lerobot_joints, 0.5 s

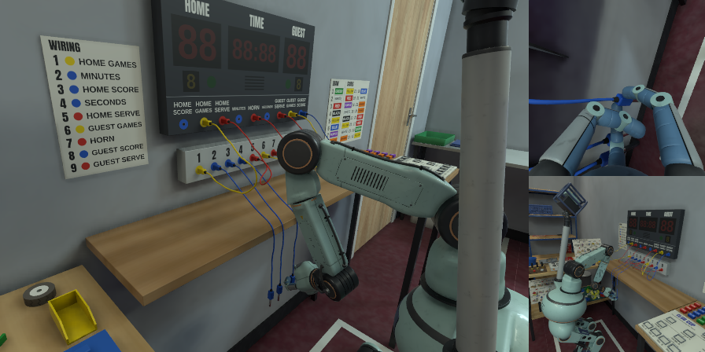R joints -23 59 139 -139 82 20, 367 21 643, 78 -34 -52, -46 26 -85, 26, tips 0 28 102, 15 9 146, -15 9 146. Torso joints 154. Base. Camera -92 719 1262, 62 -72 -32, -74 -67 5
{"j1.pos": -22.9, "j2.pos": 58.8, "j3.pos": 139.1, "j4.pos": -139.2, "j5.pos": 82.1, "j6.pos": 20.4, "grip.pos": 18, "thumb_x.pos": 0.0, "thumb_y.pos": 27.9, "thumb_z.pos": 102.1, "index_x.pos": 15.5, "index_y.pos": 8.8, "index_z.pos": 145.9, "middle_x.pos": -15.3, "middle_y.pos": 8.7, "middle_z.pos": 146.1, "t1.pos": 153.8, "forward.pos": 0.0, "left.pos": 0.0, "turn_left.pos": 0.0}

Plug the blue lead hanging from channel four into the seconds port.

{"j1.pos": -22.9, "j2.pos": 58.8, "j3.pos": 139.1, "j4.pos": -139.2, "j5.pos": 82.1, "j6.pos": 20.4, "grip.pos": 4, "thumb_x.pos": 0.0, "thumb_y.pos": 27.9, "thumb_z.pos": 102.1, "index_x.pos": 1.7, "index_y.pos": 3.0, "index_z.pos": 141.9, "middle_x.pos": -2.1, "middle_y.pos": 2.6, "middle_z.pos": 141.7, "t1.pos": 153.8, "forward.pos": 0.0, "left.pos": 0.0, "turn_left.pos": 0.0}
